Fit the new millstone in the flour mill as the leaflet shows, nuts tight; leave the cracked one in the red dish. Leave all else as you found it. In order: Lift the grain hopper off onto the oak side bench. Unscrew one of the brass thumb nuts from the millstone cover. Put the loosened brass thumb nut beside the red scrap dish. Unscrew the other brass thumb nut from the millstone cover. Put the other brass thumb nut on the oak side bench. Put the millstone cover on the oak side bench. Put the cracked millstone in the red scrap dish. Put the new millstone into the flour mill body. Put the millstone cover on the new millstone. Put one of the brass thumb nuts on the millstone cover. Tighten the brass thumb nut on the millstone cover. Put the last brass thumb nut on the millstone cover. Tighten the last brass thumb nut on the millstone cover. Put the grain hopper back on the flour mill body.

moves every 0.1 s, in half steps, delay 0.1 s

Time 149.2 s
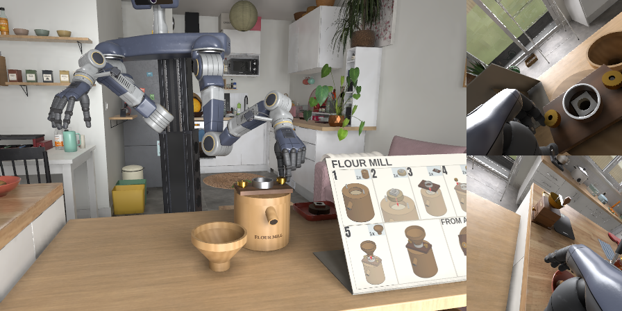C508 R381516500498600495481495402096t515488623i521606624m504606625r487607622l472604602e438515565 L538550480501600500480500598017t515474624i514427626m506457572r490459564l479461558e494540550

L457506484i502511498l500500501
L489506447i503515498r500501501
L522504442
L540506482i500500501
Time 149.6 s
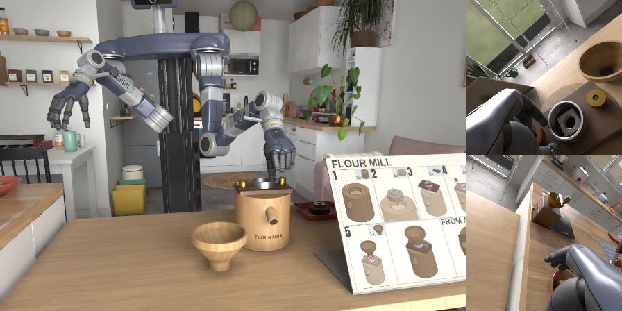C508 R380516501499600495481495402096t515488623i521606624m504606625r487607622l472604602e438515565 L531550472500600500481500598014t515475625i516434625m507457573r490459566l478461559e494539546

L550506507i499498501
L556506502e493498493
L549506515t490495499
L521506550t489488498i500499500
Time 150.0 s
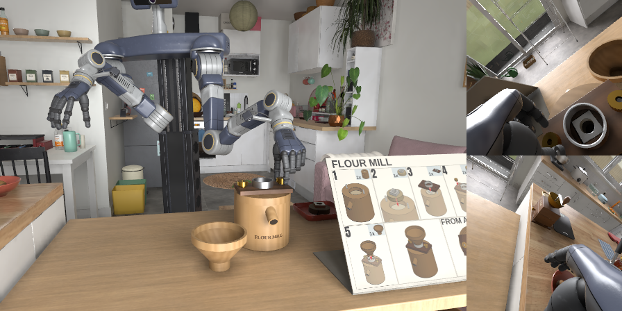C508 R380516501499600495481495402096t515488623i521606624m504606625r487607622l472604602e438515565 L539550473500600501481499598023t519483626i515433626m507457573r490460566l479461559e496538543

L491506553t496493499
L470502515t501499500m500500501
L461502490
L448504493t502502500i501504499
